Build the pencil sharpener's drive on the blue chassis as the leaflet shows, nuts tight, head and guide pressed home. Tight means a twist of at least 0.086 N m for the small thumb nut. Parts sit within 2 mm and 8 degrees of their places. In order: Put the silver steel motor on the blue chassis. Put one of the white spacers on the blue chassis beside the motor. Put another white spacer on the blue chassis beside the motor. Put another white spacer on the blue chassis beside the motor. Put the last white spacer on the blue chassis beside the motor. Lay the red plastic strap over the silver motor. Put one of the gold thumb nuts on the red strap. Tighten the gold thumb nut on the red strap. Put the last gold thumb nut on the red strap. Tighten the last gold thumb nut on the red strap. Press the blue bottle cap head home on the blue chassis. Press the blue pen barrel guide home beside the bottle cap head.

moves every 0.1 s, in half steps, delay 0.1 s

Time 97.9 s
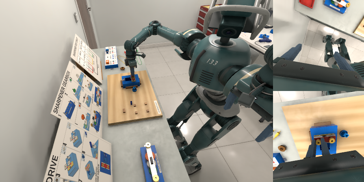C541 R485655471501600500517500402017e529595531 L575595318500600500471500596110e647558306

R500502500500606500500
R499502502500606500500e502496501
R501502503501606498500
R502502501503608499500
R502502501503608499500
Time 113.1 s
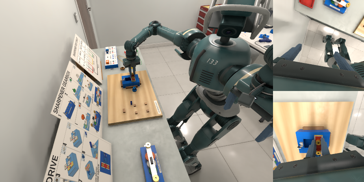C541 R485655471500600500596500527017e529596531 L575596318500600500471500596110e647558306

R500500500500568500508
R500500500500526500500
hold
hold
hold
R500500500500452500500
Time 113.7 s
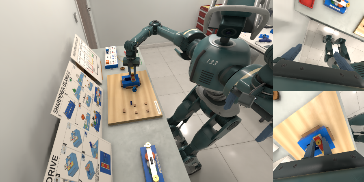C541 R485655471500600500599500485025e529595531 L575595318500600500471500596110e647558306

R500500500500406500500
R500500500500388500500
R500500500500388500500e502494501
R500500500500386500500
R500498500500386500500
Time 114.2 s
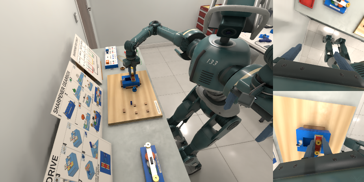C541 R485655471500600500583500556025e529595531 L575596318500600500471500596110e647558306

R500500500500386500500
R500500500500386500500
R500500500500386500500
R500500500500386500500e500498500
R500500500500386500500
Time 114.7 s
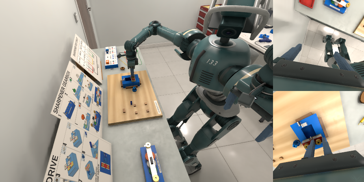C541 R485655471500600500493500600025e529596531 L575595318500600500471500596110e647559306

R500500500500386500500
R500500500500386500500
R500500500500386500500e502496501
R500500500500388500500
R500500500500388500500
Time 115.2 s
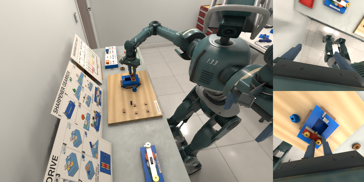C541 R485655471500600500410500543025e529595531 L575596318500600500471500596110e647558306

R500500500501386498500
R500500500500386500500
R500500500498386499500
R500500500500386500500e502494501
R500500500500386500500
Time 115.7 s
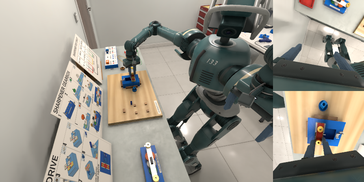C541 R485655471500600500417500444025e529596531 L575595318500600500471500596110e647558306

R500500500500386500500
R500500500500386500500
R500500500500386500500
R500500500500386500500
R500500500500394500500e499492497
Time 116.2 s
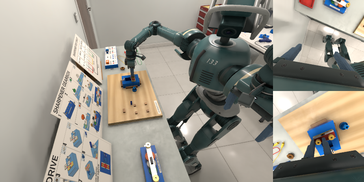C541 R485655471500600499507499400025e529596531 L575595318500600500471500596110e647558306

R500500500500434500500
R500500500502474501500
hold
R500500500500500500485
hold
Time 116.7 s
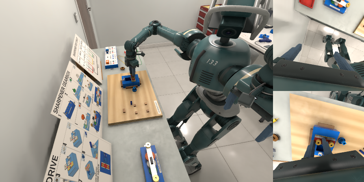C541 R485655471500600500555500416025e529595531 L575595318500600500471500596110e647558306

hold
R500502500
R500502500500508500500
R500500500500546500500
R500500500500588500500
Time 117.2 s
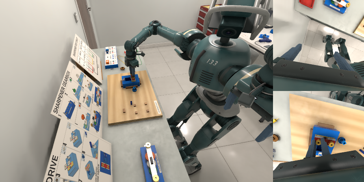C541 R485655471500600499553500415017e529595531 L576595318500600500471500596110e647558306

R500500500500610500500
R500500500500614500500
R500500500500614500500
R500500500500614500500
R500500500500614500500e500496500
